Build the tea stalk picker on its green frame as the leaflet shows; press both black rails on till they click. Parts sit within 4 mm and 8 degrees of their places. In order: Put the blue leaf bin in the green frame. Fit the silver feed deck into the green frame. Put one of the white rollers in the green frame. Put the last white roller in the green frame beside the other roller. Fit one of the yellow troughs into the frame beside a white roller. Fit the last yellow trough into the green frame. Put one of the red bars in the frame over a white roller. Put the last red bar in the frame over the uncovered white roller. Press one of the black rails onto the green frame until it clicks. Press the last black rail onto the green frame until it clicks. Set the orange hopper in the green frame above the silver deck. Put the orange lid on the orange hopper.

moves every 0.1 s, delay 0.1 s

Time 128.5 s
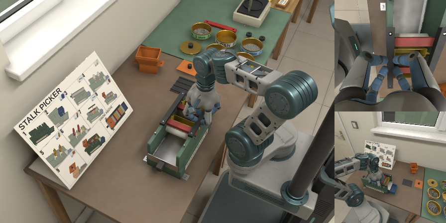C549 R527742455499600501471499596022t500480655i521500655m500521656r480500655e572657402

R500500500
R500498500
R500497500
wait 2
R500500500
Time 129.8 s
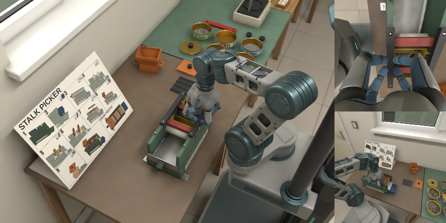C549 R527742455499600501471499596026t500478655i523500656m500523656r478500656e573657402

Rt500496500i504500500m500504500r496500500
hold
hold
hold
R500496501t500498500i502500500m500502500r497500500
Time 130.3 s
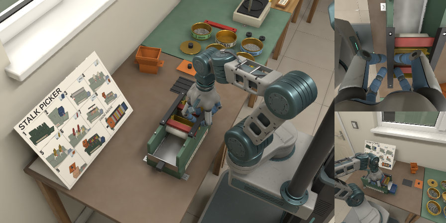C549 R527742455500600500471500596034t500474655i527500656m500527656r474500656e572657402

R499487503t500497501i503500501m500503501r496500501
R497480511500503500500t500493502i506500501m500506501r493500501
R492481528500508500500m500506501r494500501
R487485542499511499500t500489501i510500501m500510501r489500501
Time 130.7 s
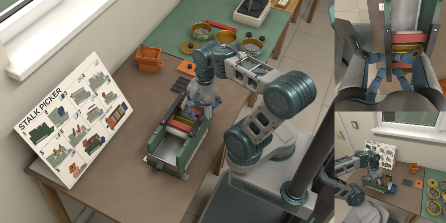C549 R526735461499600501476499597045t500468657i532500657m500532657r468500657e569657404

R484487549499512499500m500508500
R483489549500512500500t500492500i509500500m500509500r491500500
R482491549501512501500t500492500i509500500m500509500r492500500
R480494549501512501500t500492500i509500500m500509500r492500500
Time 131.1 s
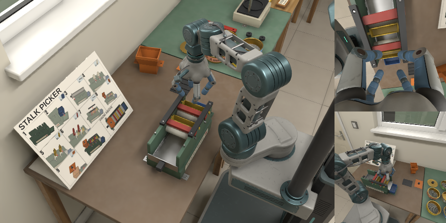C549 R519730482500600500494500600066t500458657i542500657m500542657r458500657e557654422

R478497549500511500500t500490500i511500500m500510500r490500500
R477501548500509500500m500508500r492500500
R475504547501507501500t500490500i511500500m500511500r489500500
R474506546501506501500
